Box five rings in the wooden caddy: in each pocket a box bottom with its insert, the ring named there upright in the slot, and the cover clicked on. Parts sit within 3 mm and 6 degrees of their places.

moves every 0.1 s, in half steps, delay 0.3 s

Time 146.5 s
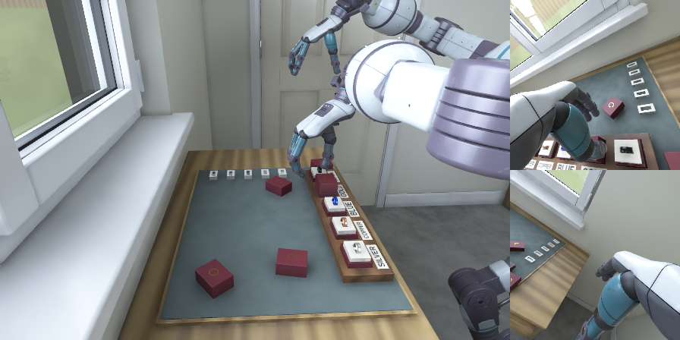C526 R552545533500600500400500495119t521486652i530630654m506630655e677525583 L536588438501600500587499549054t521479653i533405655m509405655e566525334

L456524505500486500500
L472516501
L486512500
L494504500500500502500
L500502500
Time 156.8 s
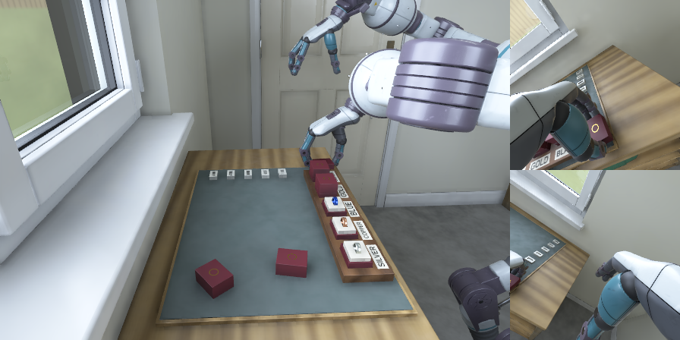C526 R552545533500600499400500495119t521486652i530630654m506630655e677525583 L552600471500600500599500511054t522479653i534406655m509405655e564523362

L500484500t503466491i498518496m499517495e502486498
L500466498500502500500t503467492e504476494
L498444488500508500500e505466474
L497428474500514498500e508458452
L496420450498528498500e511458420
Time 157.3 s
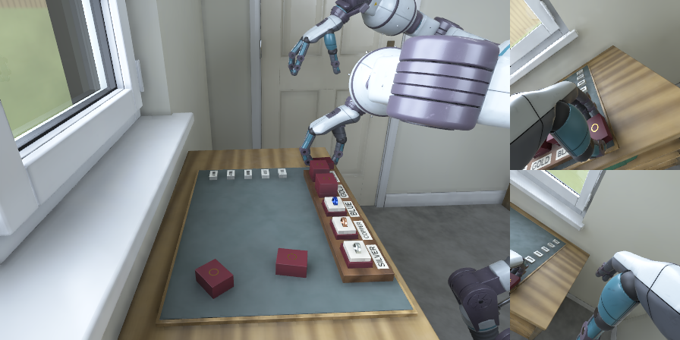C526 R552545533500600499400500495119t521486652i530630654m506630655e677525583 L552598471500600500599500510050t521476653i533406654m509406654e564522362

L496418430498540498500e518456385
Re500500500 L497432410498552498500e523474355
L495442400498558496500e533488339
L495454394498560496500e541502341
L495470390496562498500e547520346
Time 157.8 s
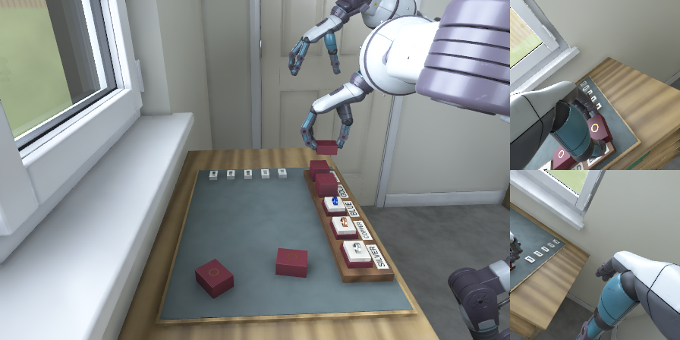C526 R552545533500600499400500495119t521486652i530630654m506630655e677525583 L552580460501600498599499488050t521477653i533407654m508407654e567512346

L495478392496562498500e553528352
L495486392496562498500e560532360
L495494392496562498500e562538374
L495500392496564498500e562544384
L497508390496562498500e561552400
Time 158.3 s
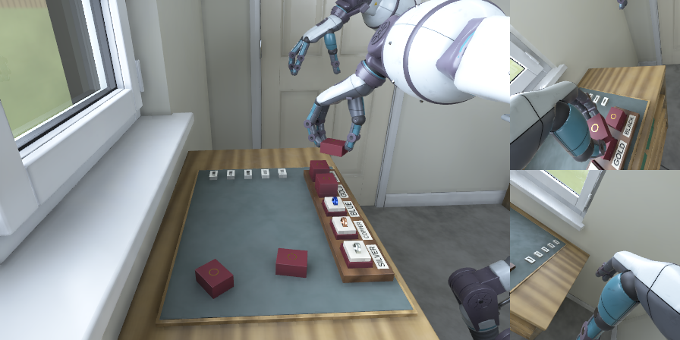C526 R552545533500600499400500495119t521486652i530630654m506630655e678524583 L551571434500600494579497438050t521477653i533407654m508407654e578513308

L495516392498562498500e561552410
L497532392496562500500
L495542398496560500500
L497558416496548498500
L496562442498534498500
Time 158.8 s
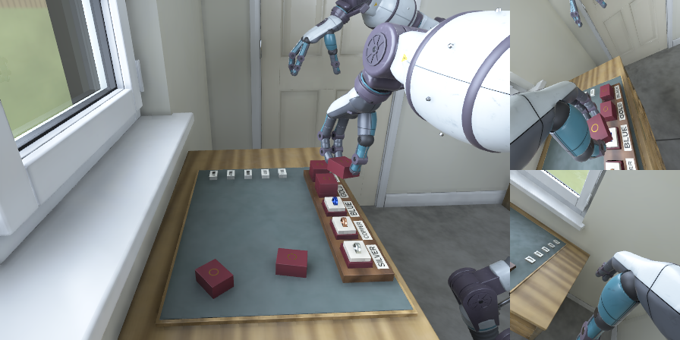C526 R552545532500600499400500495119t521486652i530630654m506630655e677525583 L550572407495600493534495406050t521477653i533407654m508407654e593524280

L497556468498518498500e512528488
L500544488498508498500
L500528496
L502518500
hold
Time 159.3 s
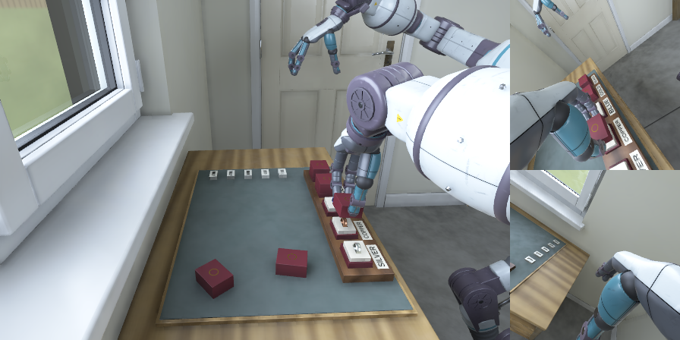C526 R552545532500600499400500495119t521486652i530630654m506630655e677524583 L549585391493600494503494400050t521477653i533407654m508407654e602536269

L500504500
hold
hold
L500504500498500502500
L498510500
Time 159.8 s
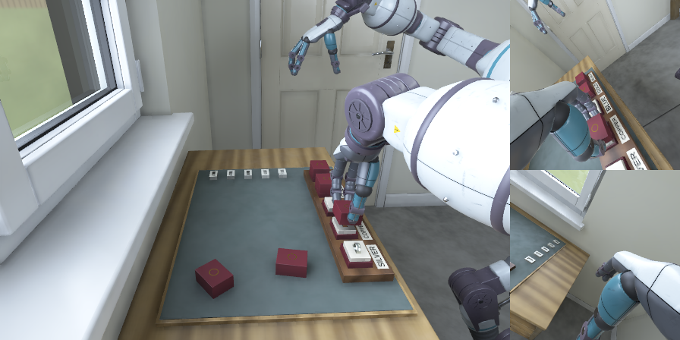C526 R552545532500600499400500495119t521486652i530630654m506630655e677525583 L549588391493600493503493400050t521477653i533407654m508407654e602538269

L498510500
L498508498
L498504496
L496502494
L494504494504500494500
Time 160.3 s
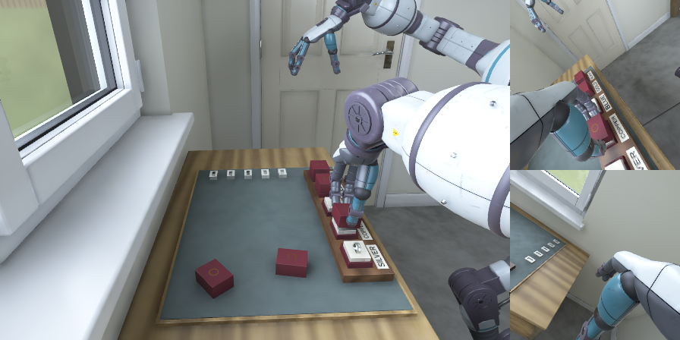C526 R552545533500600499400500495119t521486652i530630654m506630655e677525583 L549589391492599492503492400050t521477653i533407654m508407654e602538269

L492506494508500490500
L494510496510500488500
L498512498510500490500
L498510498506500494500
L500506498
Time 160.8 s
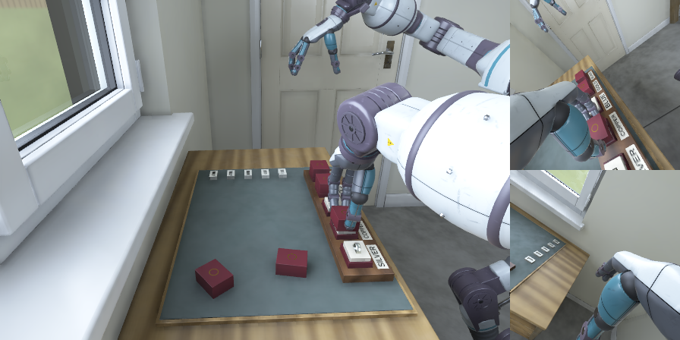C526 R552545533500600499400500495119t521486652i530630654m506630655e677525583 L547590390497600496502496400050t522477653i533407654m508407654e603540269

hold
L500504500t502466491i499517497m500516496
hold
hold
L500510500
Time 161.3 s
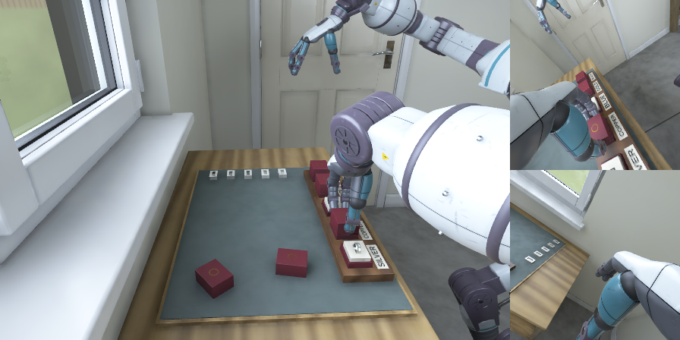C526 R552545533500600499400500495119t521486652i530630654m506630655e677525583 L547592389500600499502499400050t521477653i533407654m508407654e603543268

L500516500e500498500
L500520500
L500524500
L500526500
hold
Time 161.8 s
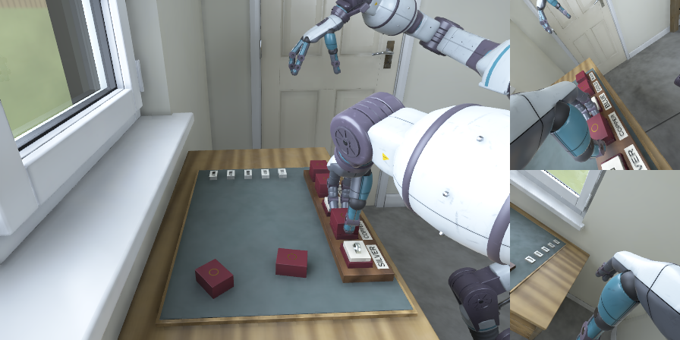C526 R552545532500600499400500495119t521486652i530630654m506630655e677525583 L547592389500600499503499400050t521477653i534407654m509406654e603543268

L500518500
L500510500
L500506500
L500502500
L500502500
hold
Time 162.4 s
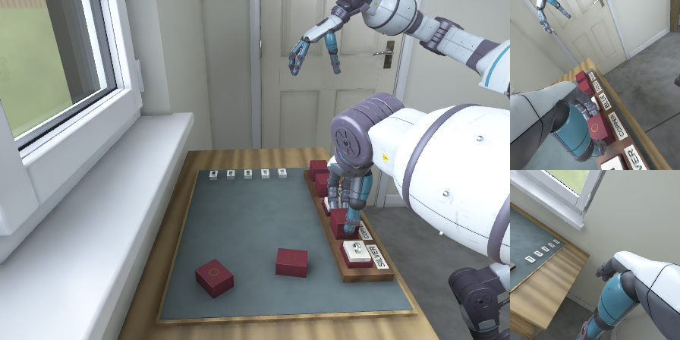C526 R552545533500600499400500495119t521486652i530630654m506630655e677525583 L547592390500600499503499400050t521477653i534407654m509406654e603542268

hold
L500502500t501483497i499509499m500509498
L500502500500502500500t501500500i500501500m500501500
Lt500501500i500499500m500499500
hold
Lt499500500i500499500m500499500
Li500499500m500499500
L500500500t500504500i500495500m500495500
L500496500t500505500i500494500m500495500
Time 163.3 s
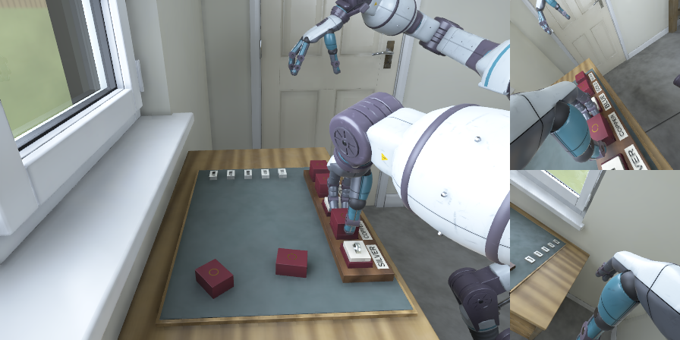C526 R552545533500600499400500495119t521486652i530630654m506630655e677525583 L547592389500600499502499400055t521479653i534405655m509404654e603543268

L500484500t500504500i500496500m500497500
L496472498t500501500i500501500m500501500
L482464487500502500500
L461464471500506500500t500497500
L438476452500512500500t500496500i500504500m500504500e492492506
L422494440500514498500t501493500i500503500m500503500e488500510
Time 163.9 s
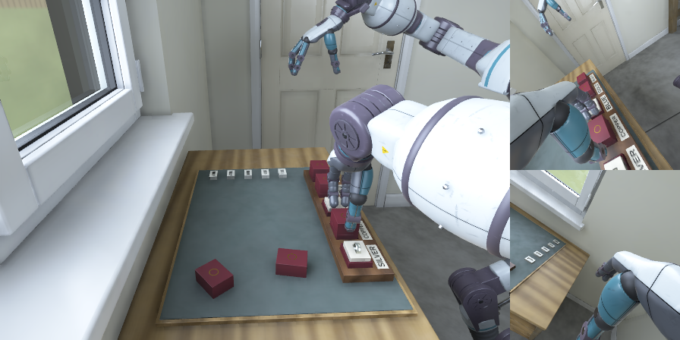C526 R552545533500600499400500495119t521486652i530630654m506630655e677525583 L547589389500600499501499400063t521483653i534400655m509401654e603542268

L416508435500516498500t500499500i500501500m500501500e483510517
L418518437500516500500t500498500i500502500m500502500e479514521
L428528446500514500500t500501500i500501500m500501500
L443532456498510500500
L463534471498508500500
